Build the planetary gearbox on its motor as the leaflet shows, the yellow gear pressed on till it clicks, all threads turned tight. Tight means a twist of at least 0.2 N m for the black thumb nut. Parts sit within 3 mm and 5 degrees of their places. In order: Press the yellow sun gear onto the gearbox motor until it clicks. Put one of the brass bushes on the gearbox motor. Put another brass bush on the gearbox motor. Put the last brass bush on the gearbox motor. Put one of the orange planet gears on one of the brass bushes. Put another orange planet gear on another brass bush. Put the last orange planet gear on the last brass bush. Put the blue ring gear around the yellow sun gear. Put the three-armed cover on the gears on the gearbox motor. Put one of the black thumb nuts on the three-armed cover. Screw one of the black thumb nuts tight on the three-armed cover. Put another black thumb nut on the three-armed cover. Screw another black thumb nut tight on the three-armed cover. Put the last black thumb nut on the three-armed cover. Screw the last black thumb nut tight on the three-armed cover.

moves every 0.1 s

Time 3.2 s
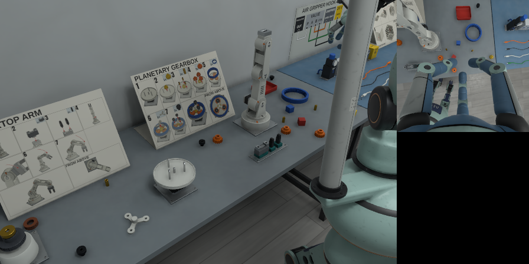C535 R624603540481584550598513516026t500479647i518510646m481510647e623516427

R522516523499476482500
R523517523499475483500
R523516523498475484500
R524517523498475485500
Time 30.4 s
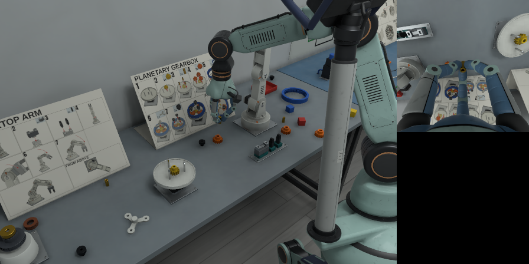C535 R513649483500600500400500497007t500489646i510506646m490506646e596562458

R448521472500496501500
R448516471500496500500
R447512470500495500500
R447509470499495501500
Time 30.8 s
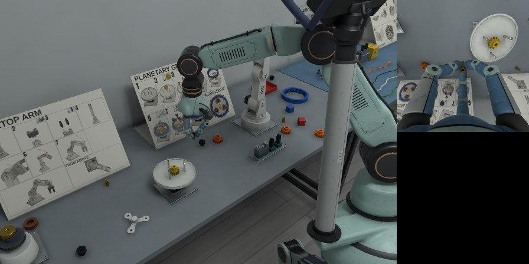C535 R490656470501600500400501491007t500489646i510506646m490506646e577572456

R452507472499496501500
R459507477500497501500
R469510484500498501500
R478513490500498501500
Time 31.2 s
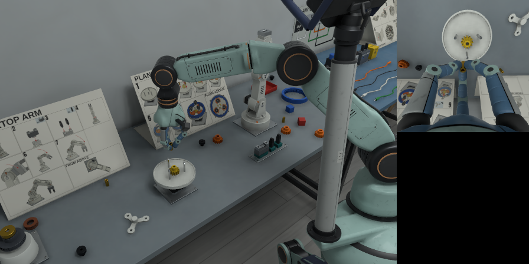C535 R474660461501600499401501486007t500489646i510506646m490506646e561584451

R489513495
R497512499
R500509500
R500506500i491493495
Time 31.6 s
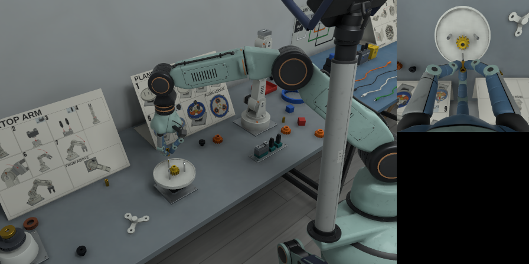C535 R473664460500600500401500486007t500489646i510506646m490506646e558587451

R500503500
R500502500
hold
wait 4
R500501501i489493494m510494494
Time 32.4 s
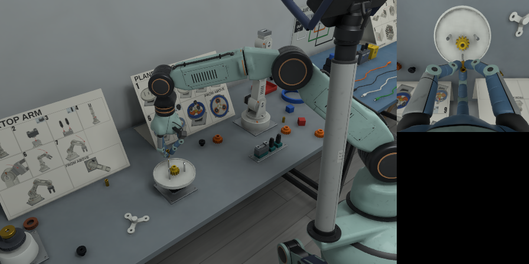C535 R473665460500600500401500486007t500489646i511506647m490506646e558588451

R500503501
R500505501
R500506501
R500506500
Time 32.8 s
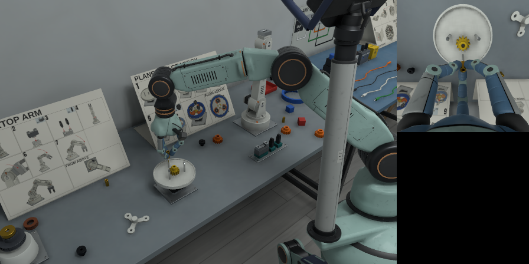C535 R473667460500600500401500486007t500489646i510506647m490505646e558588451

R500505500
R500505500
R500506500
R500506500
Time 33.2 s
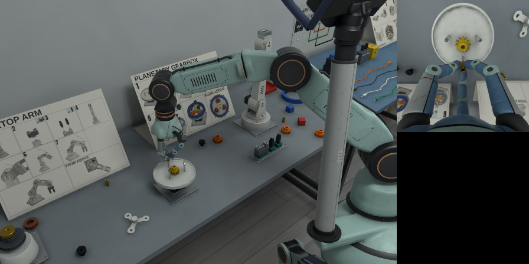C535 R473669460500600500401500486007t500489646i510506647m490505646e558589451

R500506500
R500505500
R500505500
R500506500
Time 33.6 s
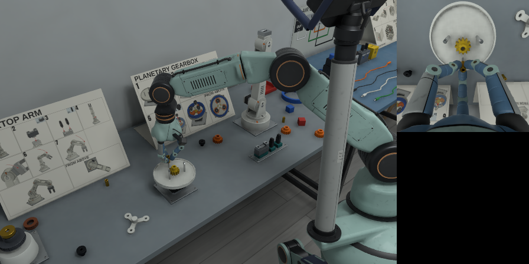C535 R473672460500600500401500486007t500489646i510506647m490505646e557589452

R500506500
R500506500
R500506500
R500506500
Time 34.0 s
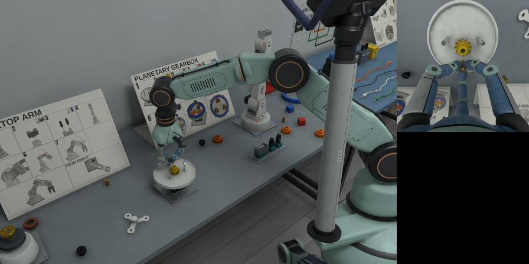C535 R472674460500600500401500486007t500489646i510506647m490505646e557590452

R500505500
R500505500
R500506500
hold
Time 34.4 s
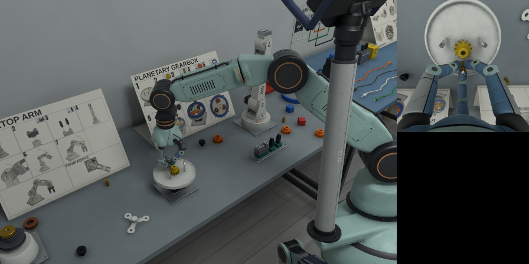C535 R473677460500600500401500486007t500489646i510506647m490505646e556590452

hold
Rt500507496i492494495m509496495
R500499500t500503498i497498498m503498498
R500498500t500499500i501500500m499500500
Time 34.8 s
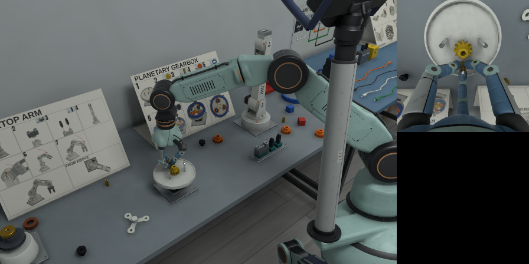C535 R473677460500600500401500486008t500488646i511506647m489506646e556590452

R500495500t500497500i502501500m498501500
R500486500t500495500i504502500m496502500
R502475501t500493500i506504500m494504500
R513464505t500495500i505503500m496503500
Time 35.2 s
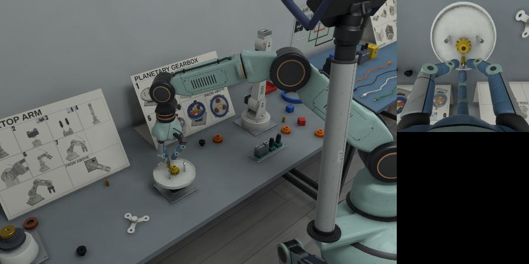C535 R473669461500600500401500486019t500482646i515509647m485508646e558589452

R525458511i503502500
R539468520
R549482527
R553492531
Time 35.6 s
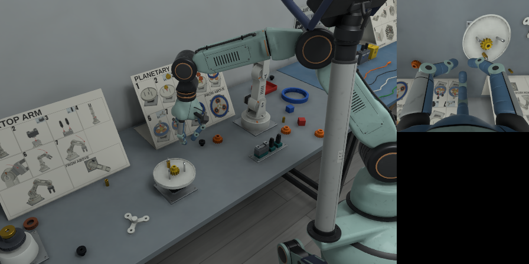C535 R491657470499600500401499486022t500481646i517510647m484509646e573575455

R554497532
R554500531
R554500531
R555500531501500499500
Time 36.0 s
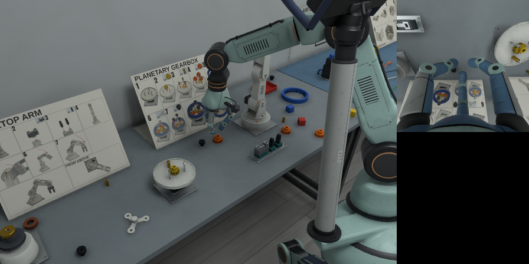C535 R515656484499600499401499486022t500481646i517510647m483509646e592564459

R556500530
R556500528
R557501527
R557500526
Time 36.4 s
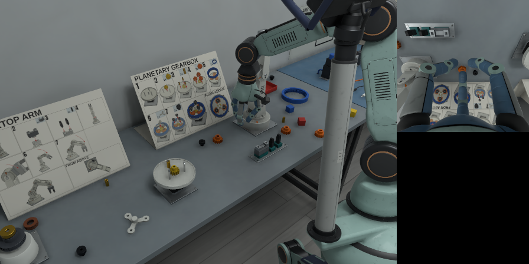C535 R540657496499600499401499486022t500481646i517510647m483509646e608558458

R556500525
R556500525
R558500526
R557500527
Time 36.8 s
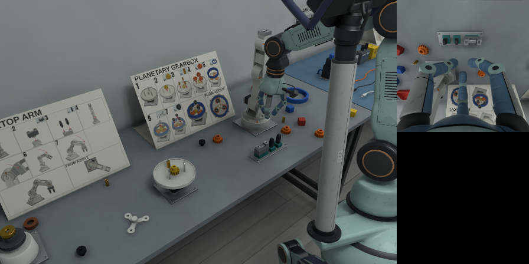C535 R565656507499600499401499486022t500481646i517510647m483509646e620555453

R555500529
R554501533
R552500536
R547500541501499498500
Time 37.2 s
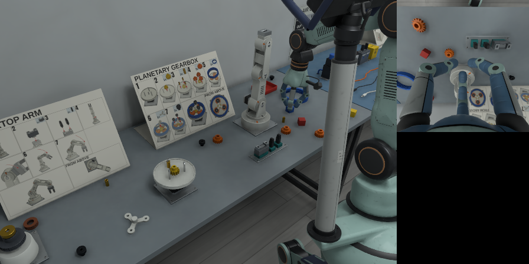C535 R588656521499600499401498486022t500481646i517510647m483509646e624554451

R541501547
R528505553
R516511557
R498523553
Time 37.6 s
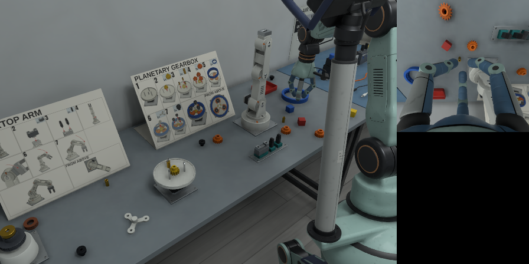C535 R598660543499600499401499485022t500481646i517510647m483509646e620559465

R484534544
R480541530
R485541517
R491535507
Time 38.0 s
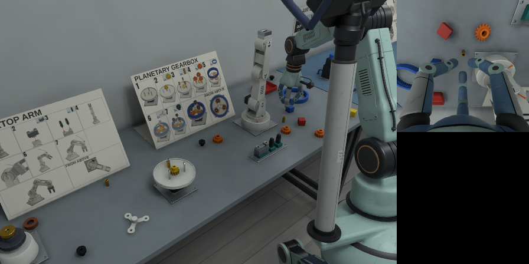C535 R592676554500600499401500485022t500481646i517510647m483509646e614568482

R496527503
R499520501
R500514500
R499509500
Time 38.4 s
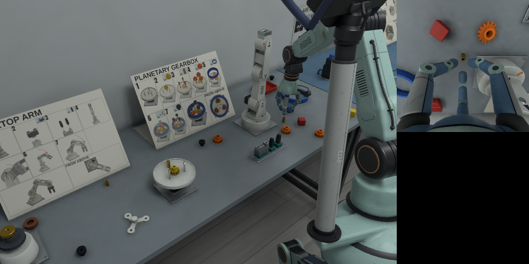C535 R592684554500600499401500485022t500481646i517510647m483509646e613571486

R499506500
R500504500
hold
hold
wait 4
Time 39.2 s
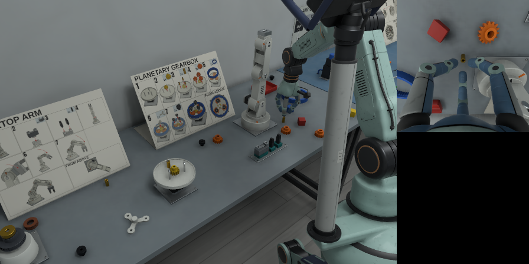C535 R591686555500600500401500485022t500481646i517510647m483509646e613572486

R500511500
R500522500
R500521500
R500513500
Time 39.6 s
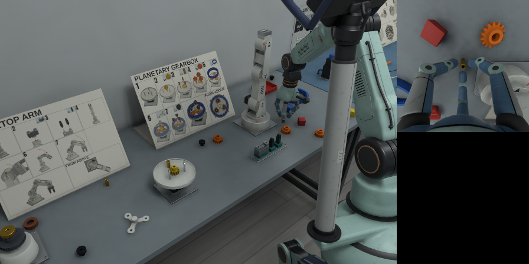C535 R591693554500600499401500485022t500481646i517510647m483509646e612574490

R500506500
R500504500
hold
hold
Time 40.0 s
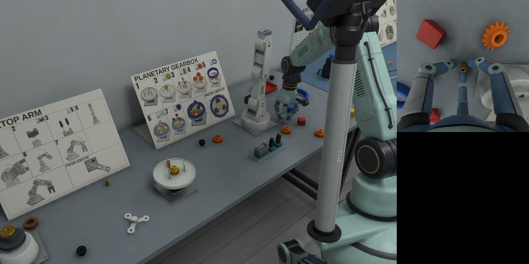C535 R591694554500600500401500485022t500481646i517510647m483509646e611575490

hold
Rt500505500i495497500m504498500
hold
Ri495497500m504498500
Rt500505500i495497499m504498500
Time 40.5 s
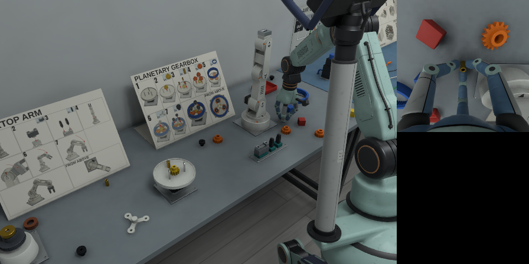C535 R591694554500600500401500485013t500486646i512507647m487507647e611575490

Ri495497500m504498500
Rt500505500i495497500m504498500
Rt500501499i498499499m502499499
Rt500504497i494496495m506496496
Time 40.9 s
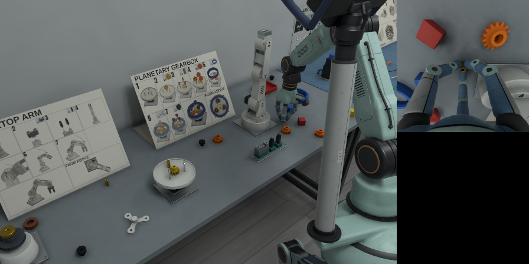C535 R591694554500600500401500485009t500488647i510506648m489507647e611575490

Rt500507496i490494493m510494494
Rt500509496i489494493m511494494
hold
hold
R500490500
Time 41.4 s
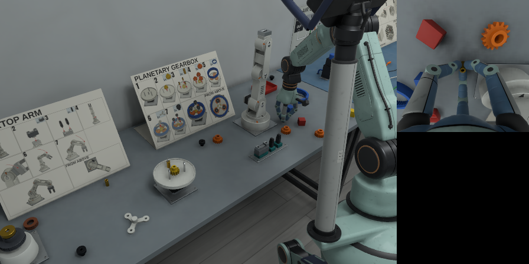C535 R591694554500600500401500485007t500489646i510506646m490506646e611575490

R500477500501501500500m510494494
R501460499504502501500
R503448497507503503500
R507442493515505505500
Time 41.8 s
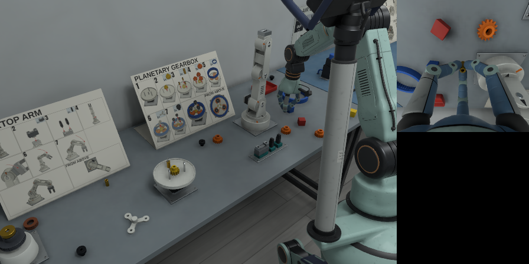C535 R592678554498600506401499488007t500489646i510506646m490506646e615567481

R512442488522506507500
R516444479526506509500t500505497i493496496m507496496
R516449472526506509500
R512459467522506509500
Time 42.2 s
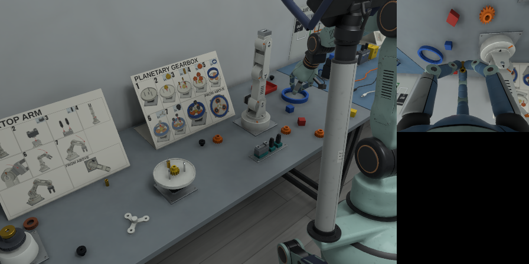C535 R598654547488590542401489495007t500488646i510506646m490506646e625553447

R506471467517504508500
R502482474512503506500
R499490482507502504500
R498497492
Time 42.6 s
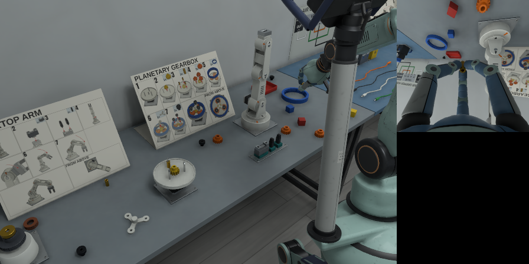C535 R599644536483578560402481497007t500488646i510506646m490506646e632552426

hold
hold
hold
hold
B500502502
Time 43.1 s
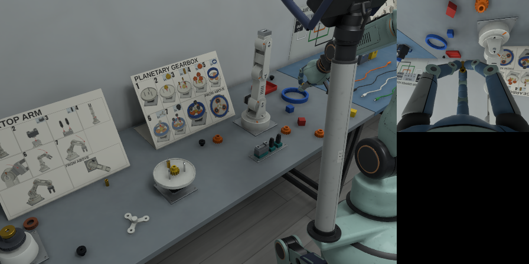C535 R598644536482578560402481497007t500488646i510506646m490506646e632552425

B499506505
B498511508
B497515511
B497519514
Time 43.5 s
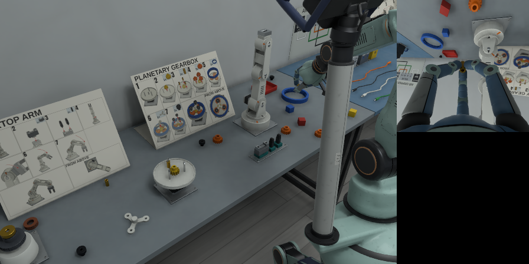C535 R592644533481578559402481494007t500488646i510506646m490506646e628552424

B496522517
B495525520
B495528523
B494531525
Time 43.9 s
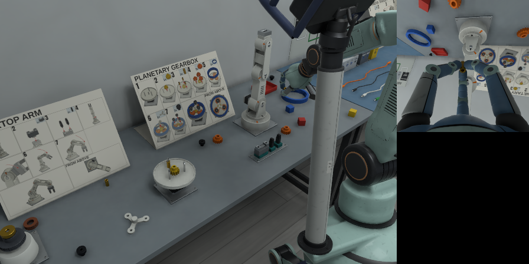C535 R577644526478578558403481489007t500488646i510506646m490506646e620552419

B494534527
B493536528
B493536528
Ri493495496m506496496 B493537529
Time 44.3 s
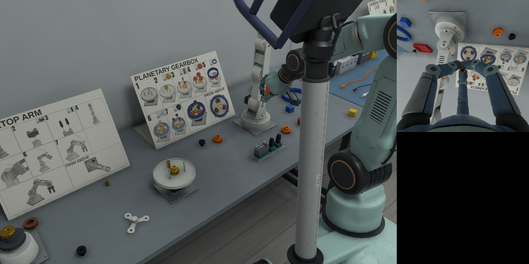C535 R556644515473578556404481481007t500488646i510506646m490506646e607552411

B493537530
B493537530
B493536529
B493536528
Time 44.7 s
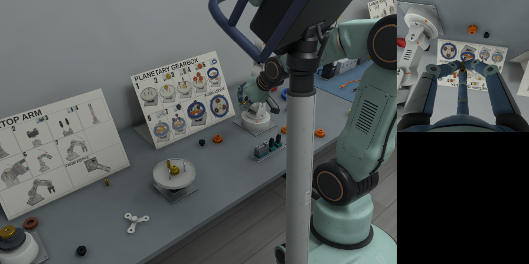C535 R535644500468578553406481472007t500488646i510505646m489506646e595552402

B493534526
B494532525
B495528523
B495526521
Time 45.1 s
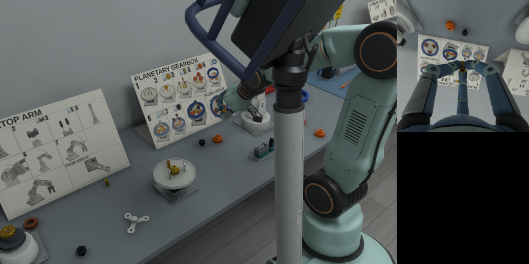C535 R518644487464578551408481465007t500488646i510505646m489506646e586552393

B496523518
B497519515
B497515512
B498511509
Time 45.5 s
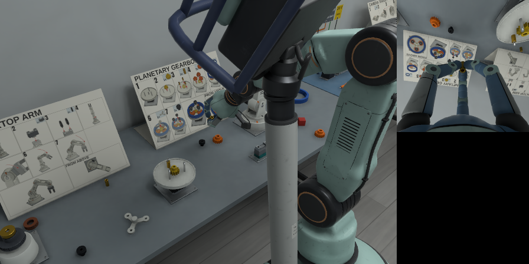C535 R508644477462578549410481460007t500488646i510505646m489506646e580552387

B499507505
hold
hold
hold
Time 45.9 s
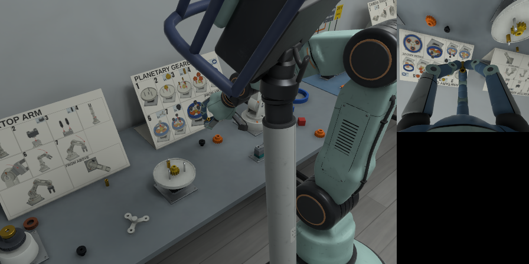C535 R506644476461578548411481460007t500488646i510505646m489506646e579552386

hold
hold
R501497489500500502500
R501494477498501504500
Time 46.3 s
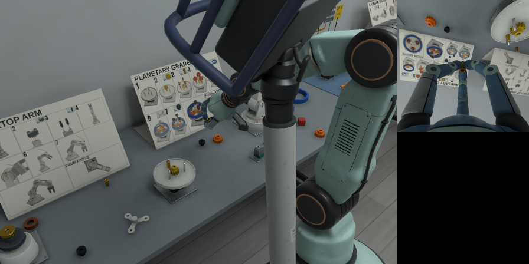C535 R506644474460578548411480460007t500488646i510505646m489506646e581552385

R497493462490502501500
R489496454482502496500
R471501462478503491500t500507497i491494495m507495497
R454507473476504487500t500508496i490494494m509495496
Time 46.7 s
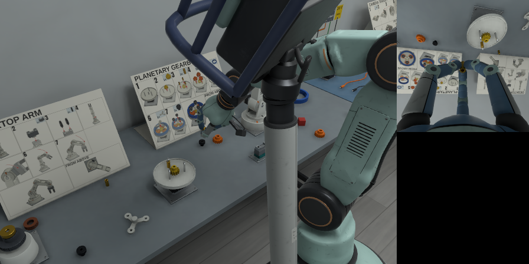C535 R501642456466588532408476469007t500488646i510505646m489506646e586552388

R447516482477504484500m509494495
R448522483479505482500
R457526485484505484500
R467528488489504487500
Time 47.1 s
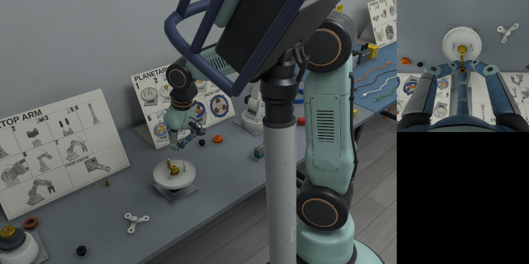C535 R480651448492599506402493481007t500489646i510505646m489505646e558555408

R480526492494503492500
R489524495497502496500
R495519498
R498513500
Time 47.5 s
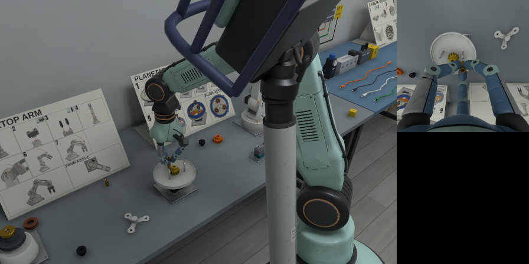C535 R475662446500600500401500485007t500488646i510505646m489505646e546559413

R500509500
R500506500
R501503500
R500501500
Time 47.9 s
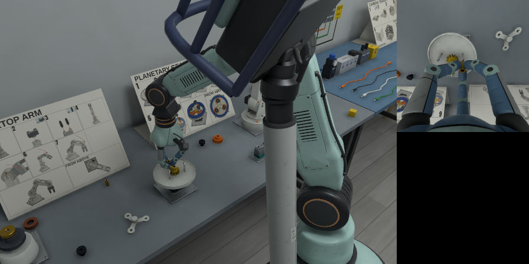C535 R475665446500600500401500485007t500488646i510505646m489505646e545560414

R500500500
hold
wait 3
R500502500
R500504500
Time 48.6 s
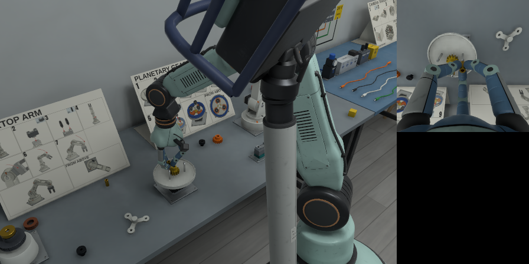C535 R475665446500600500401500485007t500488646i510505646m489505646e545560414

R500505500
R500505499
R500506499
R500506500
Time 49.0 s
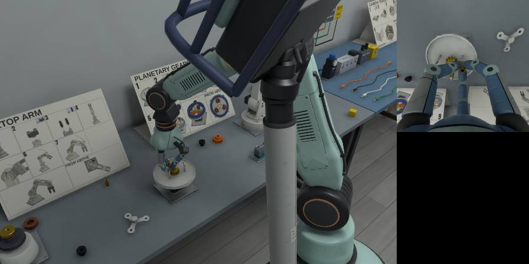C535 R475668445500600500401500485007t500488646i510505646m489505646e544560414

R500506500
R501506500
R500505500
R500505500
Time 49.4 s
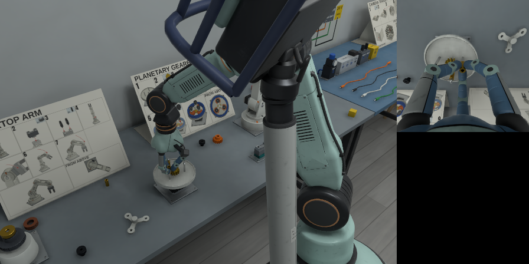C535 R475670445500600500401500485007t500488646i509505646m489505646e543561415

R500506500
R500506500500501500500i491493494m510495495
R500505500
R500505500
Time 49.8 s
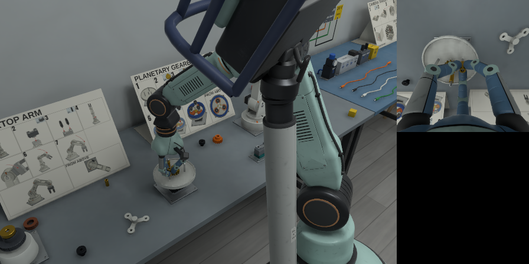C535 R475673445500600500401500486007t500488646i510505646m490506646e542561415

R500506500
R500506500
R500506500
R500506500
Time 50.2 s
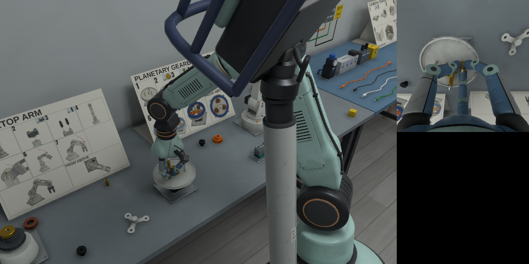C535 R475675445500600500401500486007t500488646i510504646m490506646e540562416

R500505500
R500505500t500509496i490495494m509495495
hold
hold
hold
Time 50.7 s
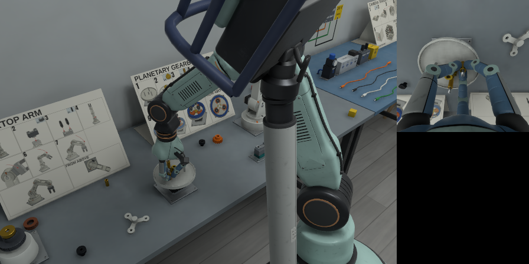C535 R475677445500600500401500486007t500489646i510505646m490506646e540562416

Rt500506497i492495496m507495496
R500499501t500502499i497498499m502498499
R500498501t500499500i501501500m499501500
R500496500t500497500i503501500m497502500
R500486500t500495500i504502500m496503500
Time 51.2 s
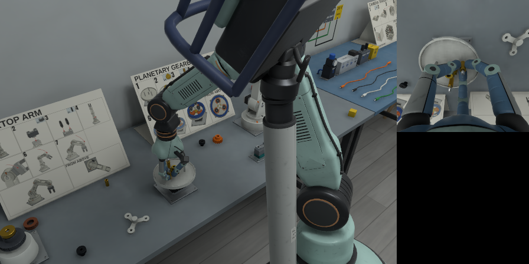C535 R475675446500600500401500486012t500486646i512506646m488507646e540562416

R499475500500501500500t500494500i505503500m495503500
R490462502501506503500
R478454504503512508500m498501500
R464461507505517514500
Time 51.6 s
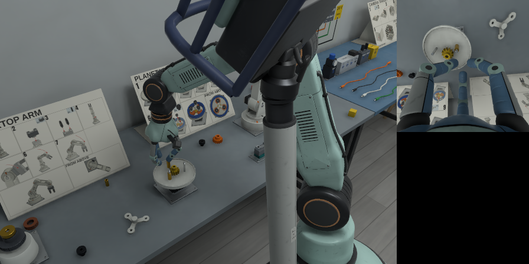C535 R468658447492600504400492498022t500481646i516509647m484510646e545559413

R451474509506519519500
R443488511505519521500
R441498512502519520500
R440509513497519509500
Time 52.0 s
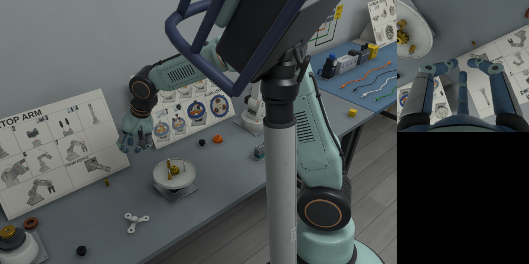C535 R443654452469594515409466525022t500481646i516509647m484510646e541561414

R442518512491518497500
R445528512488518489500
R453535511488517486500
R467539507491516486500
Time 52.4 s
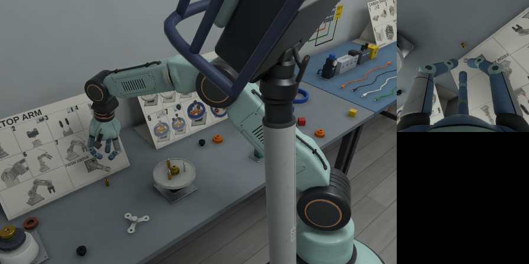C535 R422666457489599505416488553022t500481646i516509647m484510646e512583422

R478542505493515487500
R488538503496511492500
R495531502498508496500
R499522501499505499500
